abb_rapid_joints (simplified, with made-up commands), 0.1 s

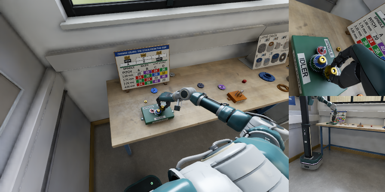R joints 1 60 -19 92 85 -39 -40, 476 -334 934, 7 5 -100, 80 59 9, 20, tips 15 27 125, 24 57 126, 6 67 125, -10 40 66, -21 39 59. Torso joints 886. Base. Head -25 51. Camera 121 -38 1601, 57 -26 -78, -42 -91 0
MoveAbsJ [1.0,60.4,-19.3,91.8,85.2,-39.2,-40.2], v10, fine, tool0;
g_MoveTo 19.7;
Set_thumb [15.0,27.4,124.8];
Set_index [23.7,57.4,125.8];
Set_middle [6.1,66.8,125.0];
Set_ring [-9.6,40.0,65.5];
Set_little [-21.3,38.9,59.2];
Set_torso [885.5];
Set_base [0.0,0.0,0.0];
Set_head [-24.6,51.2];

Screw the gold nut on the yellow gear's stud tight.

MoveAbsJ [-5.2,57.3,-13.7,98.2,60.7,-36.6,-9.4], v300, fine, tool0;
g_MoveTo 0.0;
Set_thumb [17.0,52.4,116.8];
Set_index [21.7,47.4,121.8];
Set_middle [6.1,57.8,122.0];
Set_ring [-9.6,40.0,62.8];
Set_little [-20.2,38.8,56.4];
Set_torso [886.4];
